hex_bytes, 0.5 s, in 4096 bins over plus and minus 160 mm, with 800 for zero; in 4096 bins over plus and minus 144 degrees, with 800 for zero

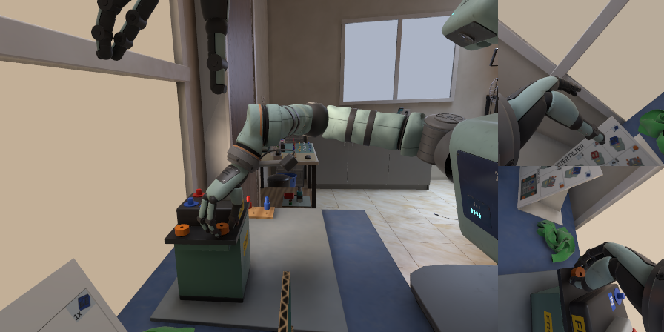R -54 228 516, -3 99 10, -83 3 -56, 17, tips 13 27 104, 19 56 104, 4 57 106. L -72 -31 275, -33 94 5, 93 34 -14, 81, tips 13 10 103, 18 -89 104, 3 -90 105. Base. Camera 413, -1 22 98, 100 4 0

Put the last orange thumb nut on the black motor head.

80882C800824842A93FA3800800800800800800800800800800800800800800800000800800800800800800800800800800800800
